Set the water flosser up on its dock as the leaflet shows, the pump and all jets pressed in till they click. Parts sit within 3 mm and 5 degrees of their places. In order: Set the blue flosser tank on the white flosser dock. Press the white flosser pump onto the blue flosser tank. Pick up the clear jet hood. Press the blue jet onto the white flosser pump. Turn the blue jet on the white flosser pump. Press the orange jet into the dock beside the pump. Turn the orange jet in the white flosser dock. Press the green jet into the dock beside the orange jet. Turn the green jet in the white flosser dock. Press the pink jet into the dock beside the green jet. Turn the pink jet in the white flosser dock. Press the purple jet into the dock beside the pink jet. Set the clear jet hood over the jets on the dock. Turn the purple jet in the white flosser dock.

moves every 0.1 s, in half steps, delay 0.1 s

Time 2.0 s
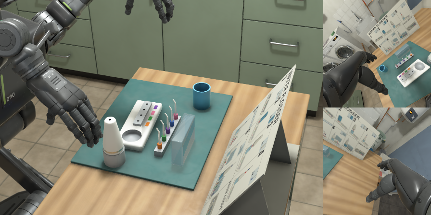C537 R449663452500600500589500454096t515488623i521606624m504606625r487607622l472604602e366659443 L485656565500600500411500546096t515512623i522395624m504394625r487403623l472399604e461643647

Lr502558452l507563477
Lr504533448l506546454
Ll503518458
Ll500500480
Ll501500497
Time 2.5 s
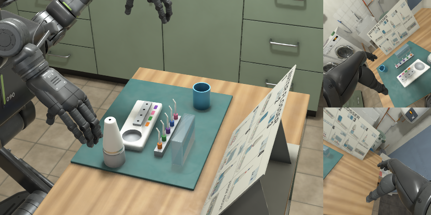C537 R449663452500600500589500454096t515488623i521606624m504606625r487607622l472604602e366659443 L485656565500600500411500546096t515512623i523394624m506394625r490460567l478461562e461643648

Lr500500499l501500498
Ri501500500r500495501
Rm501500500r500472499l501485506 Ll500499497
Ri502500500m502500500r501440477l505454502
Rr502442452l507437477
Rr505467448l506454454
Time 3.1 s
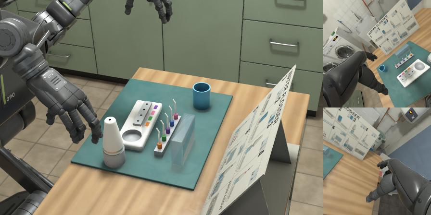C537 R449663452500600500589500454096t515488623i523605624m506606625r488547599l474557603e366660443 L485656565500600500411500546096t515512623i523394624m506394625r490460566l479461560e461643648

Rr502492472l504483460
Rr500500489l500499479
Rr500501496l501500496
Rt500504501i500493501m500496500l501500496 L502504502500504500500t500496501i501507501m500504500
Rt500510501i500487501m500490500 L512518503500510500500t500490501i501513501m500510500
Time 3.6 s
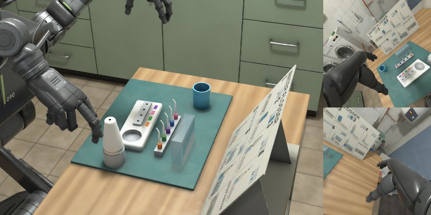C537 R449663452500600500589500454096t515489623i523604625m506605625r490540567l479538562e366659443 L485656565500600500411500546096t515511623i523396625m506395625r490460566l479461560e462643648

Rt500511501i501486501m500488500 L528538506500520500500t500489501i500513501m500512500
Rt500513500i501489500m500488500 L549562509500534500500t500494500i500505500m500511500
Rt500512500i500496500m500488500 L565582510500544500500t500495500i500502500m500505500
Rt500506500i500496500m500495500 L573594509498550500500i500501500m500501500e522572533
Rt500505500i500496500m501495500 L575598509498552500500t500488501i500506500m500503500r500500498l500500498
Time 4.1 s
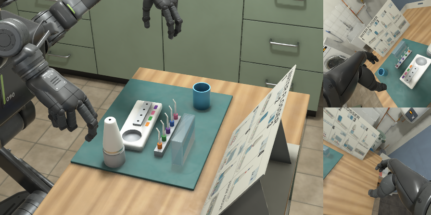C537 R450663452500600500589500454066t515507624i524588626m506587625r490541566l479539559e366660443 L498672567499600500429499570076t515499624i524408626m506408625r490460566l479461560e467657654

Rt500506500i500498500m500498500 L577602509498554500500t500498500i499500500m500501500r500500499l501500500
Rt500501500m500499500 L577602509500554498500i500499500r500500501l500500501
Rt500504500i500498500m500498500 L577600509500554498500r500500501l500500501
Rt500499500i500499500 L573598509498552498500
L561598508498544498500e521546483
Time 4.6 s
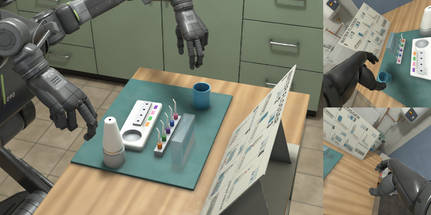C537 R450663452500600500589500454058t515511624i524584626m506585625r490541566l479539559e366659443 L517698569499600500467500594073t515497624i524409626m506409625r490460566l478461560e472673654

L545590507500532498500e515536485
L524570504500518498500e509526491
L508544501500508498500
L500520502
L498506500
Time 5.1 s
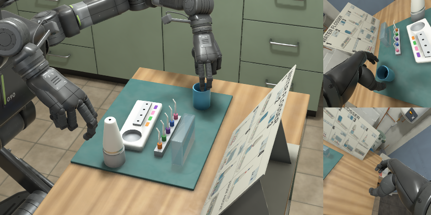C537 R449662452500600500589500454059t515510624i524584626m506584625r490541566l479539559e366660443 L524714570500600500482500598073t515497624i524409626m506409625r490460566l478461560e474679653

L498498500500500500500
R498498500
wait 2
R496496502
R494496502 L496494500
hold
R496496500
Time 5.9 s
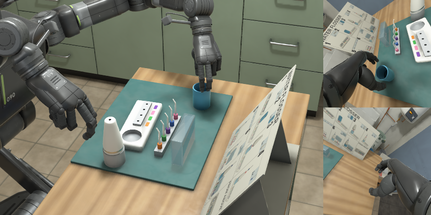C537 R449662452500600500589500454059t515510624i524584626m506584625r490541566l479539559e366659443 L524713569500600500482500598073t515497624i524409626m506409625r490460566l478461560e474679653

hold
hold
L500518500
L502538500
L502548500
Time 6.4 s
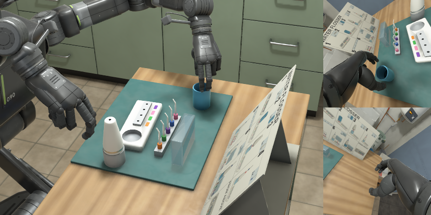C537 R449662452500600500589500454059t515510624i524584626m506584625r490541566l479539559e366659443 L524716569500600500482500598073t515497624i524409626m506409625r490460566l478461560e475681653

L500540500
L498524500
hold
hold
hold
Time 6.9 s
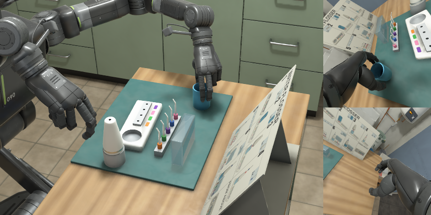C537 R449662452500600500589500454059t515510624i524584626m506584625r490541566l479539559e366659443 L524723569500600500482500598073t515497624i524409626m506409625r490460566l478461560e475683653

Lt500494500i500504500m500505500
hold
Li500504500m500505500
Lt500495500i500504500m500505500
Lt500495500i500504500m500505500
Li500504500m501505500
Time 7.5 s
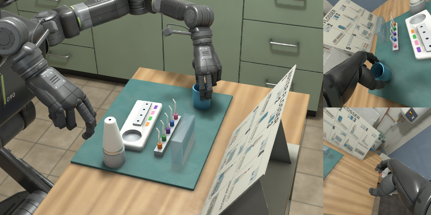C537 R449662452500600500589500454059t515510624i524584626m506584625r490541566l479539559e366659443 L524723569500600500482500598060t515490624i524415626m506416625r490460566l478461560e475683653

Lt500496500i500504500m501505500
Lt500496500i500505500m500505500
Lt500496500i500505500m500505500
Lt500501500i500505500m499500500
Lt500497500i500501500m500502500
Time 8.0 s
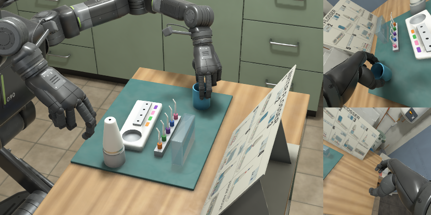C537 R449662452500600500589500454059t515510624i524584626m506584625r490541566l479539559e366659443 L524723569500600500482500598051t515488624i524422626m506421626r490460566l478461560e475683653

Lt500490499i500503499m500504499r500500498l501500498
Lt501482498i499506499m500508498r500500497
Lt501481497i499508499m500508498r500500497l501500497
L496488500i499509499m500510498r500500497
L496472500t501482497i499510499r500500497l501500498
L484448497r500500497l500500498
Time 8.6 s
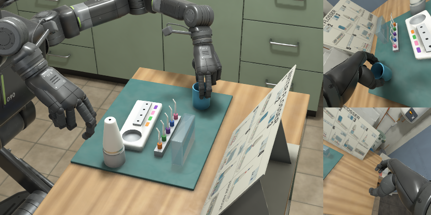C537 R449662452500600500589500454059t515510624i524584626m506584625r490541566l479539559e366659443 L524721569500600500482500598048t516485624i524421625m506422625r490460562l479461556e475682653

L467428490r500500497l500500498e494470502
L441430482e492470507
L418448475r500499497l500499498e489474513
L402472468e489482515
L395486463
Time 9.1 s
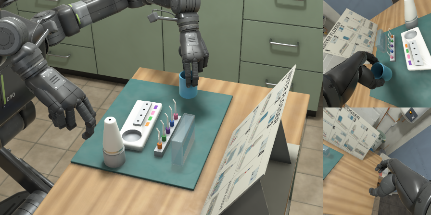C537 R449662452500600500589500454059t515510624i524584626m506584625r490541566l479539559e366659443 L509708564500600500482500598048t516485624i524422625m506422626r490459558l479460553e472676656

L397496455r500499499l500499498
L402498446
L410498434
L417498425r499499499e521474449
L424498417e522468432
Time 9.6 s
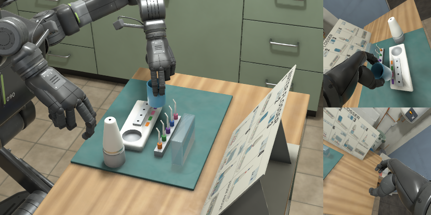C537 R449662452500600500589500454059t515510624i524584626m506584625r490541566l479539559e366659443 L486708550500600500482500598048t516485624i524422625m506422626r490458557l478459551e474672650

L434496412e521468422
L440504412e521474414
L447518417e519484417
L460528440e512498439
L476536467e510510465
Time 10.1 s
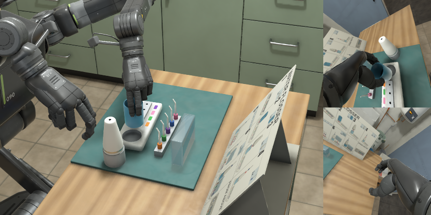C537 R449662451500600500589500454059t515510624i524584626m506584625r490541566l479539559e366659443 L472711529500600501482499598048t516485624i524422625m506422626r490458556l478459551e479667631

L491530491e505510490
hold
L498502504
hold
hold
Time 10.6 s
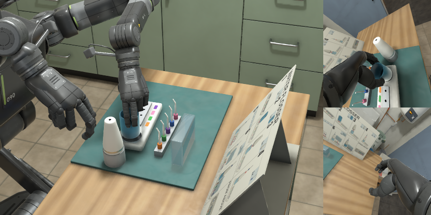C537 R449662452500600500589500454059t515510624i524584626m506584625r490541566l479539559e366659443 L471715528500600500482500598048t516485624i524422625m506422626r490458556l478459551e479668630

L500498502
hold
hold
L502500504
hold
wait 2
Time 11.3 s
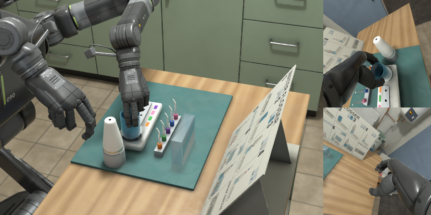C537 R449662452500600500589500454059t515510624i524584626m506584625r490541566l479539559e366659443 L472715528500600500482500598048t516485624i524422625m506422626r490458556l478459551e479668630

hold
L500502500
L500506500
L500510500
L498510500
L498510502
L498510502
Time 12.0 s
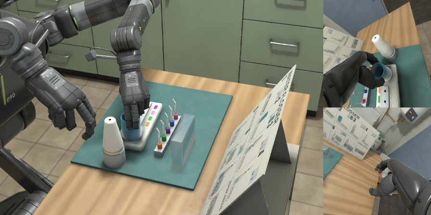C537 R449662452500600500589500454059t515510624i524584626m506584625r490541566l479539559e366659443 L472718528500600500482500598048t516485624i524422625m506422626r490458556l478459551e480669630

L500510502
L500510502
L498510502
L498510502
hold
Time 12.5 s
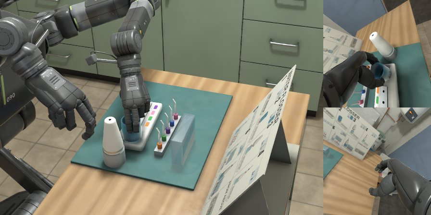C537 R449662452500600500589500454059t515510624i524584626m506584625r490541566l479539559e366659443 L472721528500600500482500598048t516485624i524422625m506422625r490458556l478459551e480671630

hold
hold
R503508518500492500500 Lt500486498i500507499m500507498
R506518536500484500500 L498500502t500495500i500502500m500502500
R510534561500472500500 L498498502t500501500i500499500m500499500
R513546581500464500500 Lt500501500i500498500m500499500
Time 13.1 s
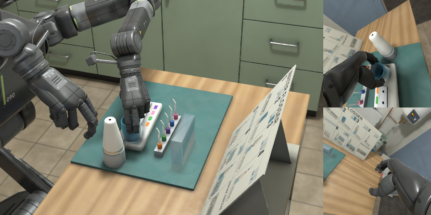C537 R450665456500600500592500461059t515510624i524584626m506584625r490541566l479539559e367661443 L472721528500600500482500598049t515486624i524421625m506422626r490458556l478459551e480671630

R514556597500456500500 L498496504t500501500i500498500m500498500
R517560605500452500500 L498494504t500502500i500498500m500498500
R517560607500452500500e524522498 L500482502t500505500i500495500m500493500r500501501l500501501
R517562609500452500500e528522500 L500466502t500506500i500494500m500492500r501503503l501502503
R517562609502452498500e536524504 L500442504i500495500m500494500r500501506l501502505
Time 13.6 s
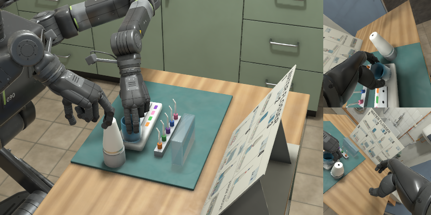C537 R454679480499600499600501498059t515510624i524584626m506584625r490541566l479539559e372667442 L472719528500600500482500598059t515490624i524417625m506416626r490459557l478459551e480669630

R517564607502450500500e542528505 L503424510500498500500r500501505
R516558599502454500500 L514422531500492500500
R516552591500458500500 L528434556500486500500r500500502l500500502
R511540571500468500500 L539464582500480500500r500500502
R507526552502478500500 L546488593500476500500r500500502l500500502e477512584
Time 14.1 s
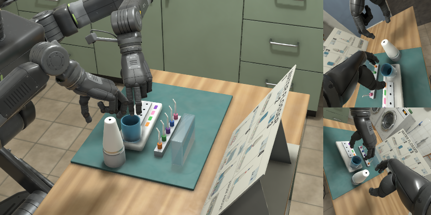C537 R458694504500600499593501536059t515510624i524584626m506584625r490541566l479539559e383673445 L476703535500600500476500597066t515494624i524413625m506412626r490460563l479461557e476665639

R504512526502488498500 L548504597500476500500r500500502e472516590
L548506595500476500500r500500502l501500502
R498498500 L544506589500476500500
L539508584502478500500
L530506564502484500500
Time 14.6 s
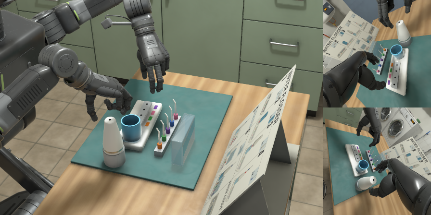C537 R459697508500600500590500543059t515510624i524584626m506584625r490541566l479539559e385674445 L488704558500600499456501590066t515494624i524413625m506412626r490460566l479461559e469671659

L523502545502488500500
L511500521
L503498508
hold
hold
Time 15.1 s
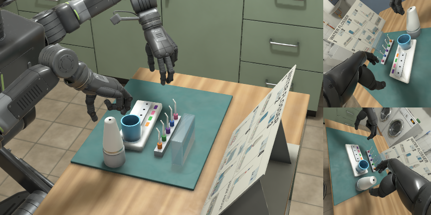C537 R460697508500600500591500543059t515510624i524584626m506584625r490541566l479539559e385674445 L492705566500600500450500587066t515494624i524413625m506412626r490460566l479461559e467673663

hold
hold
hold
L496498496
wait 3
R498516498
R500534498
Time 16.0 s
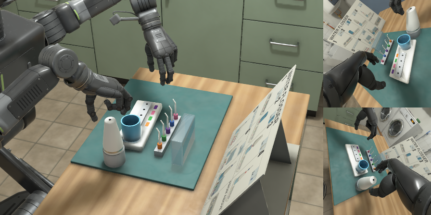C537 R460697508500600500590500543059t515510624i524584626m506584625r490541566l479539559e385674445 L492705566500600500450500587066t515494624i524413625m506412626r490460566l479461559e467673663

R500554498500500502500
R498558498
R498552498
R496538500 L496496500
R496520500 L496496500
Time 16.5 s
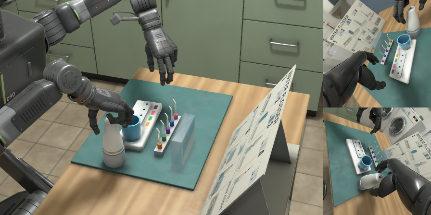C537 R460710508499600500590500543059t515510624i524584626m506584625r490541566l479539559e384681444 L492705566500600500450500587066t515494624i524413625m506412626r490460566l479461559e467673663

hold
hold
hold
Rt500505500i500496500m500495500
hold
R498498500t500505500i500495500m500495500
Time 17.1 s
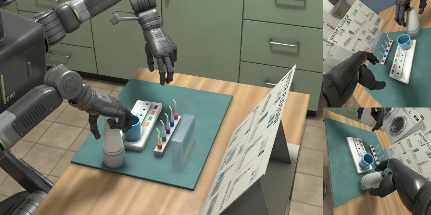C537 R460711508500600500590500543053t515513624i524582626m506581625r490541566l479539559e384681443 L492705566500600500450500587066t515494624i524413625m506412626r490460566l479461559e467673663

Rt500504500i500495500m500495500
Rt500504500i500495500m500495500
Rt500504500i500495500m500495500
Rt500504500i500495500m500495500
Rt500504500i500494500m500499500
Rt500504500i500494500
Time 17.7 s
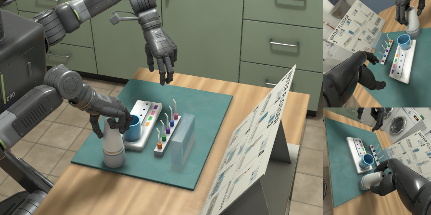C537 R460711508500600500590500543040t515519624i524574626m506574626r490541566l479539559e384681443 L492705566500600500450500587066t515494624i524413625m506412626r490460566l479461559e467673663

Rt500505499i500497499m500496499
Rt501518496i499491498m500490497r500500497l500501498
Rt502524494i498488497m500487496l500500497
R498490500r500500497l501500497
R498474500t502524494i498487497m499487496r500500497l501500498
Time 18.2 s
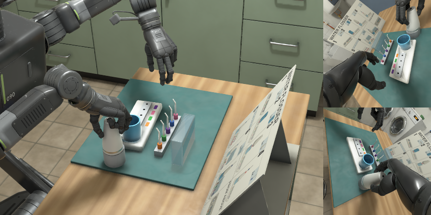C537 R460711508499600500590500543036t516521624i524572625m507572625r490541564l479539557e384681443 L491705566500600500450500587066t515494624i524413625m506412626r490460566l479461559e467673663

R498450500r500500497l501501498
R498428500r500500497l500500498
R502412506500504500500t502526493i499487497r500500497l500500498e513450515
R507406518500508500500t502530491i499485496m500486495l500500498
R519418539500514500500t503533489i498484496m500485495r500501497l500501498
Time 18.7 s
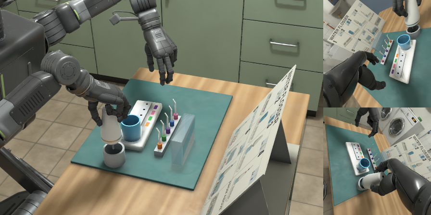C537 R460697509499600500591500541035t515521624i524571625m506571625r490540559l479540554e387672446 L491705566500600500450500587066t515494624i524413625m506412626r490460566l479461559e467673663

R532444564500522500500t503534488i498483495m500484494l500501498
R541472578500530500500
R543492579500530500500r499501499l500501499
R534508564500524498500
R518522535500514498500
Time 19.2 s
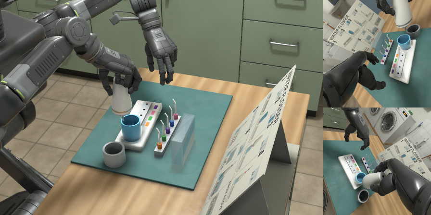C537 R469688525499600500598501522034t515522624i524571625m506572625r490542557l478541551e401662460 L492705566500600500450500587066t515494624i524413625m506412626r490460566l479461559e467673663

R505522512500506498500r500501499
hold
hold
hold
hold
